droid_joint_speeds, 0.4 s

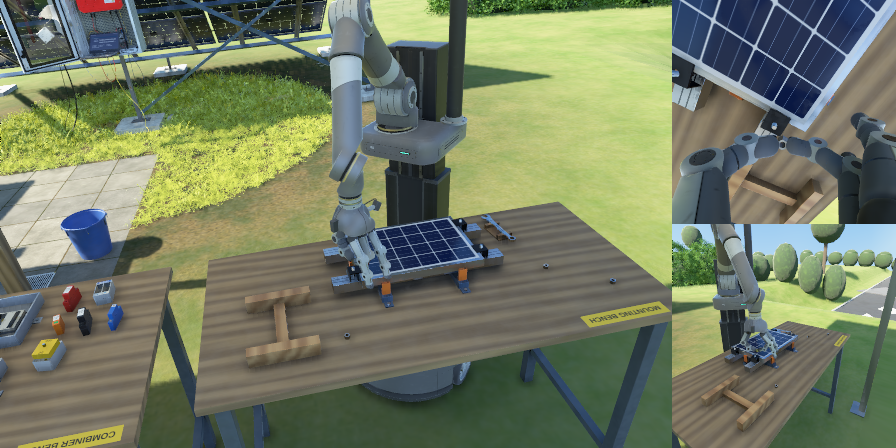R joints -4 39 16 108 -28 40 -52, 568 154 116, 3 1 -100, 29 96 1, 8, tips 0 -18 157, 30 96 176, 0 13 159, -30 94 176. Torso joints 865. Base. Camera 1420 777 869, -67 -53 -51, -58 81 -9

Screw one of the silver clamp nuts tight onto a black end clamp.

[0.04, 0.02, 0.01, 0.04, -0.01, -0.04, -0.07, 1.00, 0.000, 0.000, 0.000, 0.000, 0.000, 0.000, 0.000, 0.000, 0.000, 0.000, 0.000, 0.000, 0.000, 0.000, 0.000, 0.000]
